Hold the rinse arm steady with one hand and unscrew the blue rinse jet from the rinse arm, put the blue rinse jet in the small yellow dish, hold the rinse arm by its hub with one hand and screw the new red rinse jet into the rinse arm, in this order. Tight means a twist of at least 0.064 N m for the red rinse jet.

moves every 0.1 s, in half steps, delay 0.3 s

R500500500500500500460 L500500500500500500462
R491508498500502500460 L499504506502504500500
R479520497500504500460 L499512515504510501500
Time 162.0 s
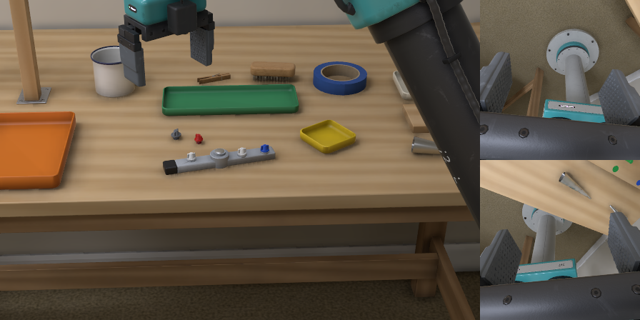C533 R575618562500600501581500558094 L476622487500600499581500558094

R461538493500508500460 L500522525505520505500
R444552489500512500460 L500528535508528506500
R431564488500516500466 L501534545512532505500
R427570487500516500500 L501536547514536505500
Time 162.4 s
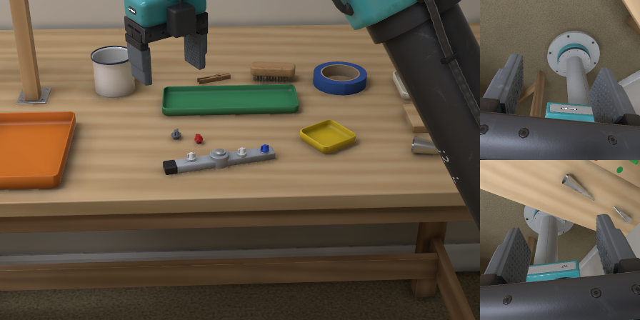C533 R571622561500600501583500556062 L476625490499600502586500552063

R426570485500516500500 L501538547512536505500
R424570484500516500500 L501538547513536503500
R424572486500518500500 L502538549513536503500
R425570488500518500500 L502536549513536503500
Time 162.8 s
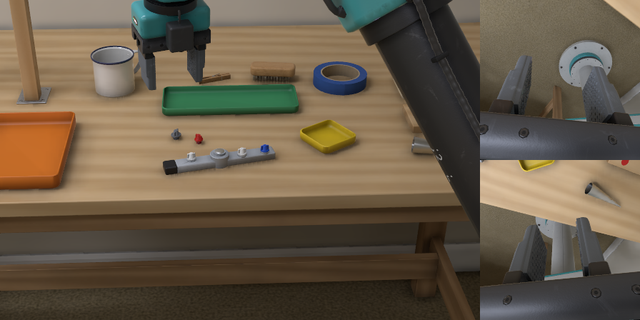C533 R555637559500600501589500545028 L476632500497599511596500528056

R425570488500516500500 L502538549515536501500
R424572486500516502500 L501536547515536501500
R428574485500516502500 L503536547514536499500
R431574486500516500500 L504536549514536499500
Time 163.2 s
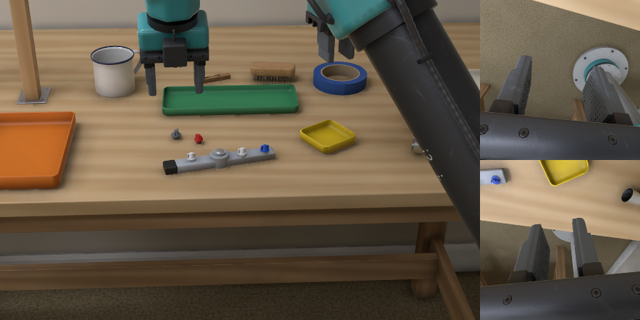C533 R537654555500600500595499532028 L477642512501597523600500497056

R437576489500516500500 L504536549514534497500
R452576489500516500500 L504536549512536497500
R469562493500512502500 L505538546512536497500
R481546497500508502500 L505538546513536495500
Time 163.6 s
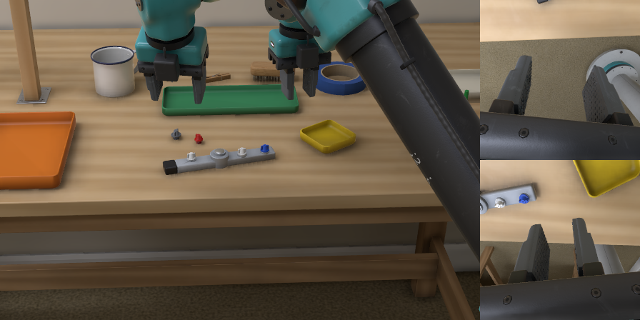C533 R524668553501600500598500522028 L478649521508595530597500474056

R491526498 L505538546513536493500
L503536545513536493500
R500502500500500500500 L507536544511536493500
L508540541511536493500
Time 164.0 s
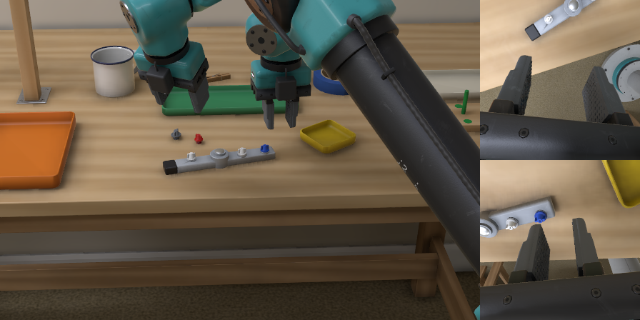C533 R519678552500600500599500515028 L479657531521592534586500449056

L513542536510536491500
L513542530510536489500
L518544524508536490500
L521548518508536490500
